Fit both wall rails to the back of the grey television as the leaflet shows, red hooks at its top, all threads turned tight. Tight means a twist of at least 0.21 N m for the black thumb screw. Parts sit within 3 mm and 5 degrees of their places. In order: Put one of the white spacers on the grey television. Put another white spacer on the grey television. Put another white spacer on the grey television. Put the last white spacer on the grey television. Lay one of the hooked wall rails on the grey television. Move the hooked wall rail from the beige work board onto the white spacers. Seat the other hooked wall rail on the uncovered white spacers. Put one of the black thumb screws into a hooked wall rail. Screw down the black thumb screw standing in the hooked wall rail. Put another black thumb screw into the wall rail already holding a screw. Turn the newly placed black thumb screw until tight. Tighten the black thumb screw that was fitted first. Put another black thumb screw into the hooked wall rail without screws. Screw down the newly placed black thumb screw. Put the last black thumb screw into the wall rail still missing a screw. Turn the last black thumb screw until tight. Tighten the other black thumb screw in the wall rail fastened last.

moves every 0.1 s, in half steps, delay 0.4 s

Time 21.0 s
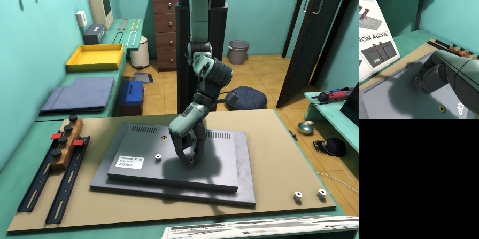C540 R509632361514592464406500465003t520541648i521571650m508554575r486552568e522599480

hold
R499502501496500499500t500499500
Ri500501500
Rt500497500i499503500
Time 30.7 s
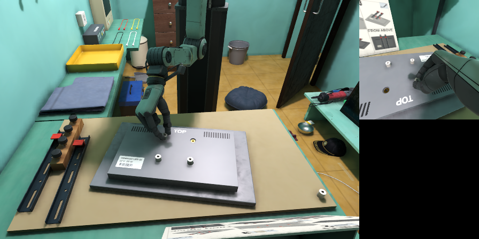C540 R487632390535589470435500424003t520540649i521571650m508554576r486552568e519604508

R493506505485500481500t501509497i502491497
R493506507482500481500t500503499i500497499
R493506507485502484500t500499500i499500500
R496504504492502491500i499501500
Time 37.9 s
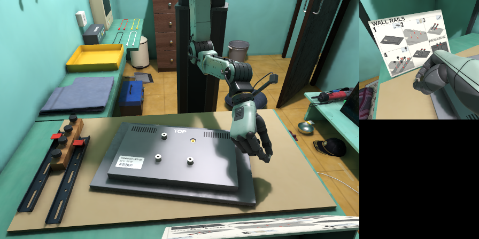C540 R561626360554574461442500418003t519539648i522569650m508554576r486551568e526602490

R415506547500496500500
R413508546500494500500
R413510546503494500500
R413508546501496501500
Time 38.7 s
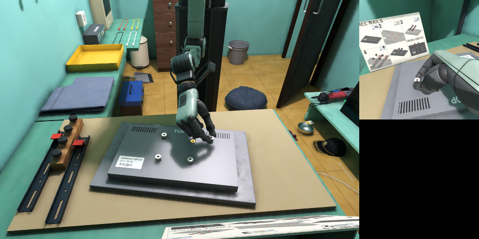C540 R523628381558574466449500414004t519539648i522569650m508554576r486552567e520604510

R467504516501498501500
R484502509
hold
hold
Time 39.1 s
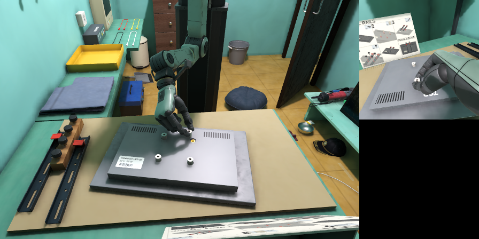C540 R506629390559574467451500413004t519539648i522569650m508554576r486552567e522604513

R511502494503500505500
R522502485506500511500
R530500479509500514500
R533500478509500516500
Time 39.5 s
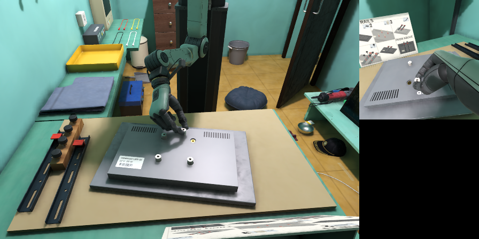C540 R503629392558574468452500412004t519539648i522569650m508554576r486552567e522604513

R529502483509500516500
R522504487506500514500
R515506492506500511500
R508506497505500510500
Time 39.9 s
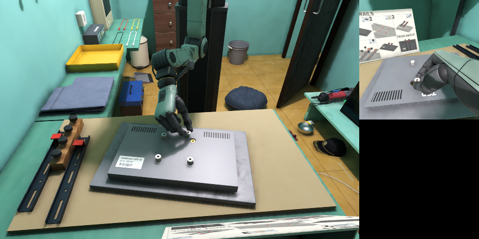C540 R508630388552581472452500412004t519539648i522569650m508554576r486552567e521604511

R504506498503500505500
hold
R501502501501500501500t503513496i502488496
R501502501
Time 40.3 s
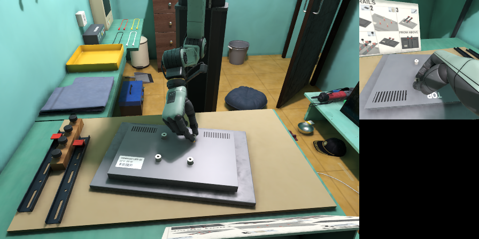C540 R512631386543587476452500412004t519539648i522569650m508554576r486552567e520604509

R501502501497500495500
R499502501494500489500
R495504503491500484500
R492506503487500478500t501509497i501491497
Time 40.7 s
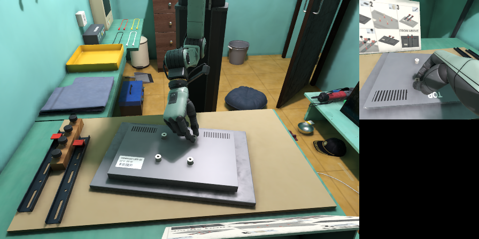C540 R512632386541588478452500412003t520539648i522569650m508554576r486552567e520604509

R490506505487500478500t500503499i500497499
R492504503489500482500t500499500i500501500
R496502502494500489500
hold
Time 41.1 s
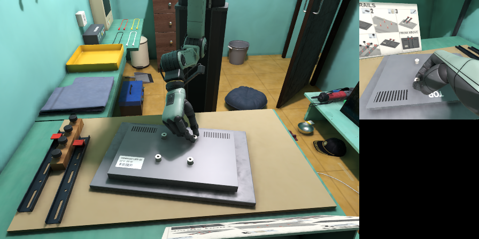C540 R512633387550582473452500412004t520539648i522569650m508554576r486552567e520604510

Rt500499500i500501500
Rt501497500i500503500
Rt500493500i499509499m500499503r500499504
Rt500495500m500498505r500499506
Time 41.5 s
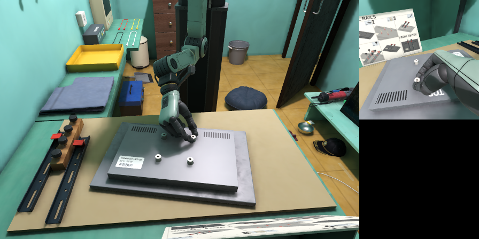C540 R511633387559574468452500412006t520537648i521571650m508554576r486552567e521604512

Rt499498500i499505500m500499509r500499506
R500496500t499501500r500499506
R500488500m500501505r500499506
R500480500t500501500i500499500r500498505
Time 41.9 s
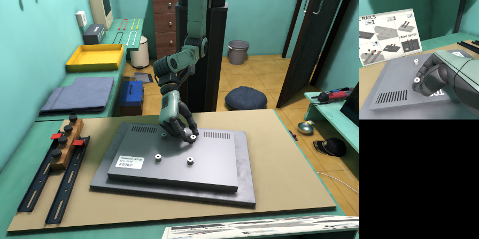C540 R511633387559575468452500412013t520532648i521577650m508553578r486551569e521604512

R500474500m499500503
R500470500
R500472500m500500502
R500478500
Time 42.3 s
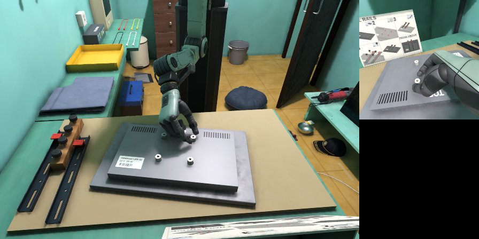C540 R511631387559574468452500412015t519532648i520580650m508553586r486549577e521604512

R500484500m500500501
hold
R500496500
hold
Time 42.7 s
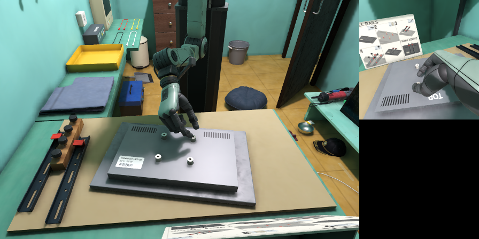C540 R511625387558575468452500412014t519533648i521579650m508553589r486548579e521604511

R500500500
hold
Rt500499501i500503501m500500502
Rt500488502i500514502m499501514
Rt500472503i501529502m498514540
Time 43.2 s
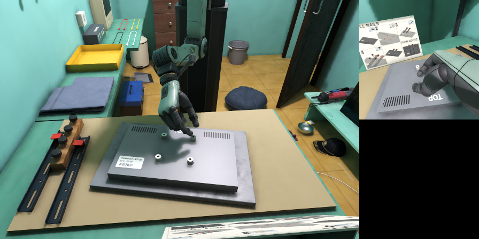C540 R511624387559575468452500412014t519533648i521579650m508552589r486548579e521604511

Rt500465500i505533500m498549554
Rt500468496i507527497m499564542
Ri508517497m502550517
Rm503529502
hold
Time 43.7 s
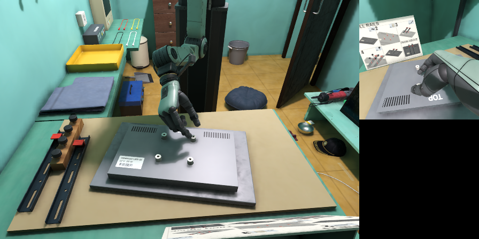C540 R511624387559575468452500412037t519519651i521596653m507554609r486548579e521604511

hold
hold
hold
hold
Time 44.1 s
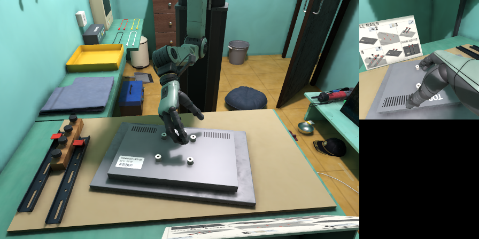C540 R511624387559575468452500412114t519488648i530624650m508620651r486548579e521604511

R479500500502496504500t500508501i501494501m500498499
R456502498503492508500t500511501i501490501m500494499
R432504498505490512500t500512501i500489501m500491500
R415506499509486516500t500511500i500490500m500490500
R405506498510484519500t500511500i500490500m500490500
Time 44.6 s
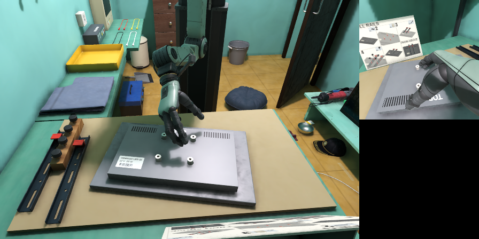C540 R510624387558575469452500412115t519488647i530625649m508625650r486548579e521604511

R399508498508484521500t500511500i500490500m500490500
R398508500508482524500t500511500i500490500m500489500
R398506500508482524500t500511500i500489500m500489500
R399506498507484522500t500510500i500489500m500489500
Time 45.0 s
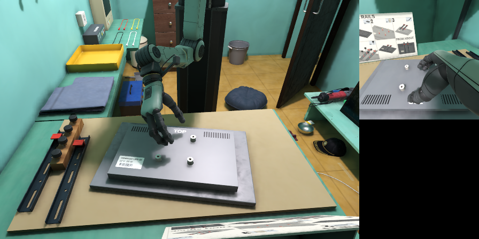C540 R494625387553582478461500408090t519503649i531610650m508614650r486548579e516603502

R399506498507484522500t500509500i500489500m500489500
R401508500506482524500t500508500i500495500m500489500
R400508501506482524500t500501500i500495500m500495500
R400508501504484522500t500502500m500495500
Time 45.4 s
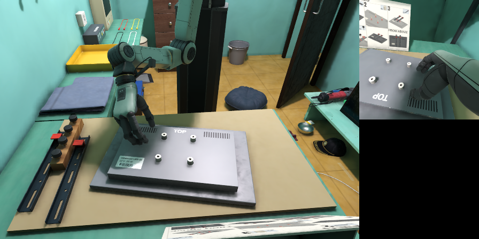C540 R471627387541591489474500404062t519517649i531596650m508600650r486548579e505601490

R401506500503484524500t501500500i500498500m500499500
R400508501501484525500t501506499i500497499m500497499r500501499
R402508501500484524500t500502500i500499500m500498500r500500501
R411506501500484521500t500502500i500498500r501500500
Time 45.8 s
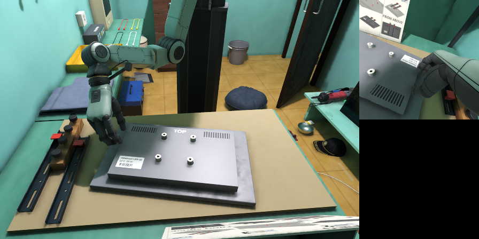C540 R448629387526597497487500401045t519524649i531588650m508589650r486548579e492595480

R424506501500486518500t500506499i500497500m500497500r500500498
R445504502501492514500t500499500i500501500m500500501r500500501
R466502502500496508500i500502500m500501500r500500501
R483500501500498506500m500501500
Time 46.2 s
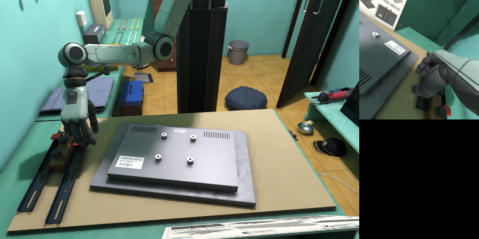C540 R425631387509600500500500400039t520527648i531585650m508586649r486548579e480589474

hold
R501500499499500501500
Rt500501500i500498500m500499500
Rt500503500i500499500
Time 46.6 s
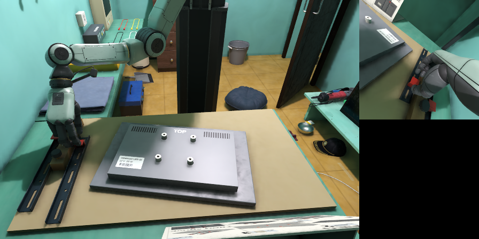C540 R414632388501600500506500400039t520527648i531585650m508586650r487548580e473584471

Rt500507499i500497499m500497499r500500498
Rt499500500i500499500m500499500r500500501
Rt500503500i500498500m500498500r500500499
Rt500497501i500500501m500500501r500500501
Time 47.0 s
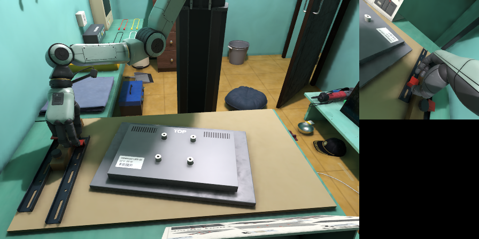C540 R414632387500600500506500400039t520527648i531585650m508585650r487548580e473584471

hold
Rt500498500i500501500
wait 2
R500506500
R500516500
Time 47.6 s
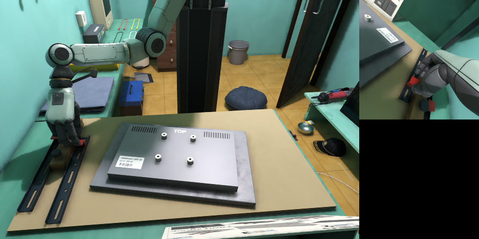C540 R414632387500600500506500400035t519529649i531583650m508584650r487548580e473584471

R500520500
R499522499
R500520500
R500516500t500501500i500499500m500498500
R500512500t500505500i500495500m500494500
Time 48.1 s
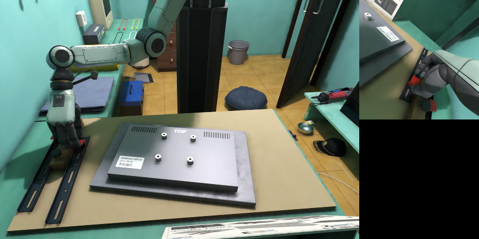C540 R414635387500600500506500400036t519529648i531584650m508584650r487548580e473584471

R500508500
R500504500t500504500i500495500m500494500
Rt500504500i500495500m500494500
Ri500495500m500499499
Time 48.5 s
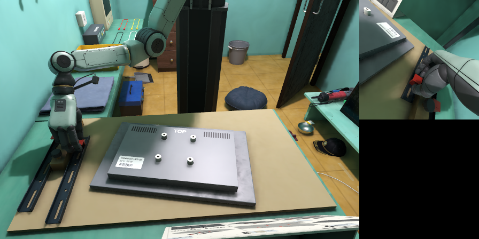C540 R413639387500600500506500400034t520529648i531583650m508582650r487548580e473584471

Rt499500500i500495500m500500499
Rt500506498i499497499m500495498
Rt502519494i498492497m499488496r500500497
R500498500t504531489i498486495m499483494r500500496
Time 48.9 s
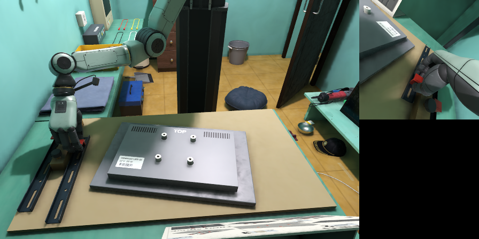C540 R413640387500600500506500400022t520535649i531576650m508576651r487548580e473584471

R500492500t504533487i498485494m499483492
R500482500t504531488i498483494m499484493r500500497
R500468500r500500497
R500458500r500500497
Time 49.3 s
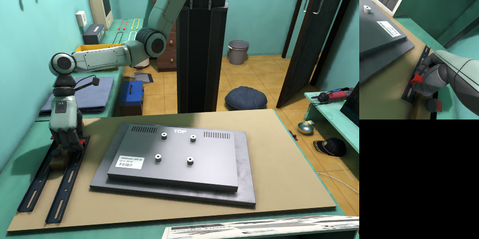C540 R413640387500600500506500400018t519537648i530574650m508574650r487548578e473584472

R500450500r500501497
R500450500r500501497
R500460500
R500474500r500501497
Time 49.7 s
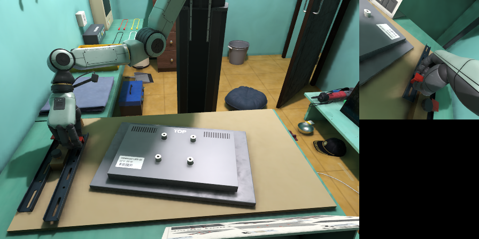C540 R413635387500600501506501400015t520539647i531574650m508572650r487548574e473584471

R500486500
hold
Ri497482494r500502499
hold
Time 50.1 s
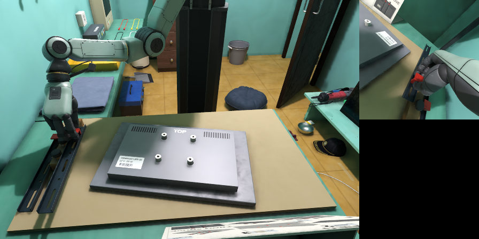C540 R413626387500600501506501400015t520539647i531574650m508572650r487549570e472583471

R504496501
R517496505
R535496509497502500500
R552494514497506500500
R566492519499508499500
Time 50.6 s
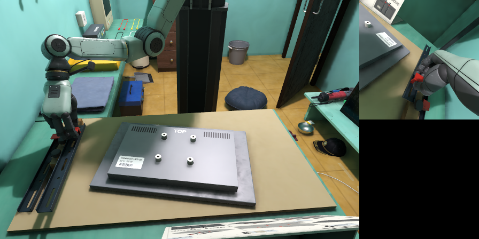C540 R413626387500600501506501400015t520539647i530574650m508572650r487552568e472583470

R578492521500508497500
R579492523499508499500
R579492523499508499500
R581492524500508497500
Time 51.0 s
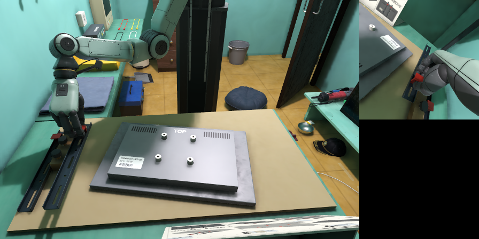C540 R420625389500600500504500400015t520539647i530574650m508572650r487552568e478587474

R582492522500508497500
R581494524499508499500
R579494523499506499500
R579492523500506497500
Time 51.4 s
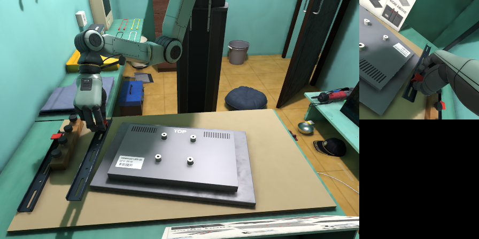C540 R437624394500600501497501400015t520539647i530574650m508572650r487552568e491595481

R572492519500508497500
R562494518499506499500
R545496513499504499500
R527496508
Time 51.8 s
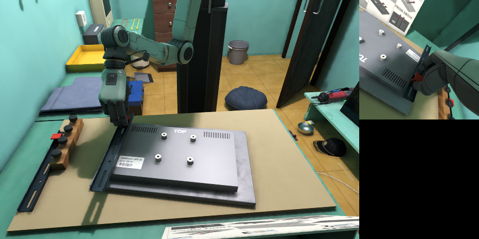C540 R455622400501600501491501400015t520539647i530574650m508572650r487552568e503600490

R513498504
R503498500499500499500
hold
hold
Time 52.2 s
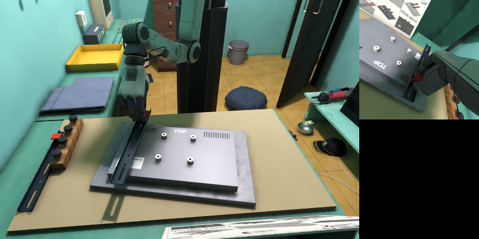C540 R469621404502600501487502401015t519539647i530574650m508572650r487552568e511602497

R500506500
R500514500
R501520501499500501500
R500522500
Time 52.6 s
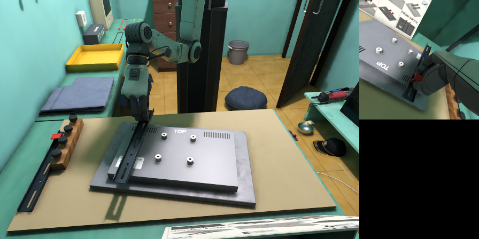C540 R471621404503600502486502401015t520539647i530574650m508572650r487552568e511603497

R500520500499500501500t503529489i498482493
R500516500
R500514500
R500510500
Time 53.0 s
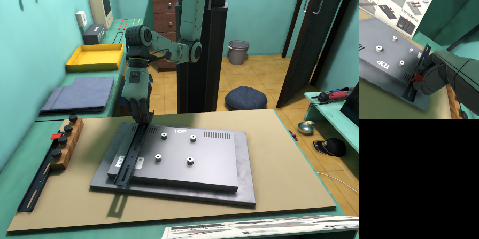C540 R471624404503600502486502401015t520539647i530574650m508572650r487552568e512603498

R500504500
R501504501500498500500t503522493i497487496m499488495
Rt501508498i499496499m500496499
R499502501500500500500t500499500i501500500m500501500
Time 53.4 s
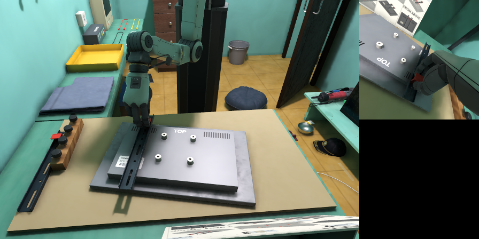C540 R471629404502600502486503401014t519539647i531573649m508572650r487552568e513603499

R499502501i501500500
Ri500501499m500501500
Rt500500499i500501500m500502501
Rt500498500i500503500m500504501
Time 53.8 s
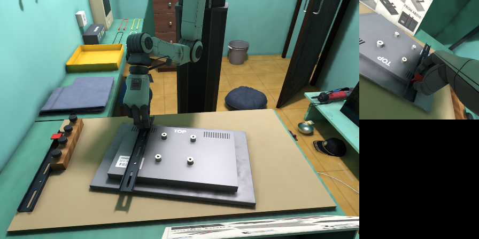C540 R471630404502600503487503401015t519538647i531574650m508572650r487552568e513603499

Rt500493500i500507500m500511500r500498503
Rt500491501i500510500m500514501r500499506
Rt500495501m500514501r500499506
Ri500502500m500510501r500499507
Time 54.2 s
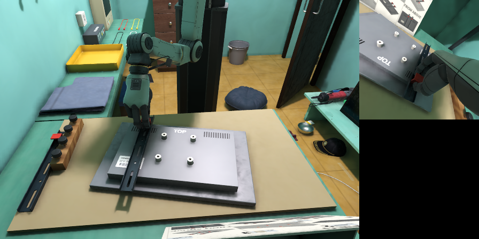C540 R471630404502600503487503401018t519536647i531575649m508573649r487552568e513603499

Rm501507501r500498505
Rm501504501r500498504
Rm501502501
Rr500500502
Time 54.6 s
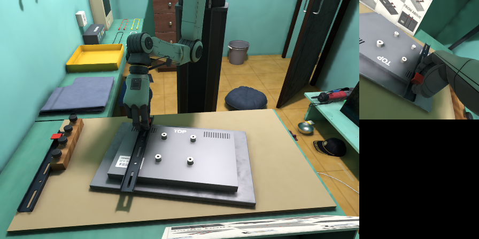C540 R470630404502600503487503401037t519529648i531585650m508584649r487551573e513603500

Rm500500502
Rm500499502
R501502499
R500496500m500498501
R499486499
R487476488m500498499
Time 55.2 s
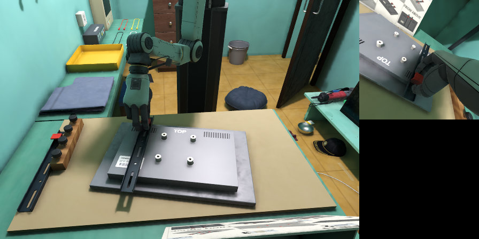C540 R470630404502600502487502401038t519529648i531584650m509588649r487548580e513603500

R472470477m500498499
R450470463500498500500
R434474451500496500500
R422476443500496500500
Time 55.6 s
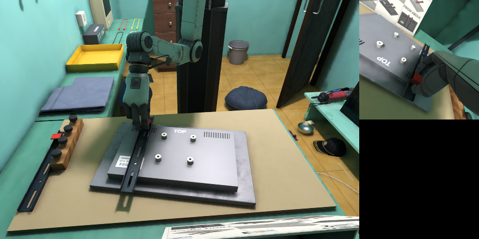C540 R470628404502600503487503401037t519529648i531584650m508586651r487549580e513603499

R415478442499496501500
R412480445
R409484448499498501500
R407490451499496501500
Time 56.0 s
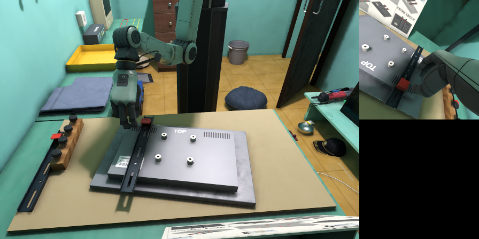C540 R460622396502600503488503401036t519529648i531584650m508584650r487549580e504600488

R401494457499496501500
R399496463497496503500
R398498470496496502500
R397500486496494502500
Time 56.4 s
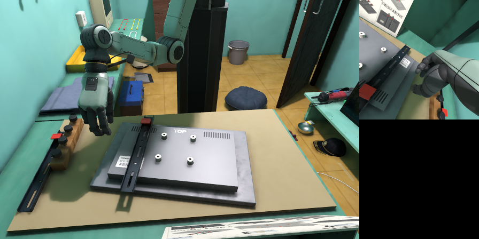C540 R441618384502600503491503400036t519529648i531584650m508584650r487549580e489592473

R398500500497494503500
R406504521497494503500
R417512541497492503500
R435526560497492503500
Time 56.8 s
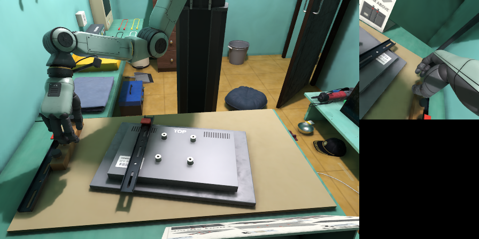C540 R419617375502600502495502400036t519529648i531584650m508584650r487549580e473580463

R456538568499494501500
R475550567499494501500
R489554557499494501500
R498546541
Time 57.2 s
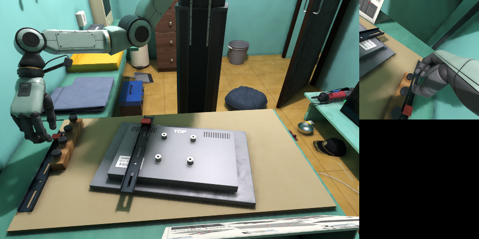C540 R398618379501600501501501400036t519529648i531584650m508584650r487549580e459568462

R498528523500498500500
R499514510
hold
hold
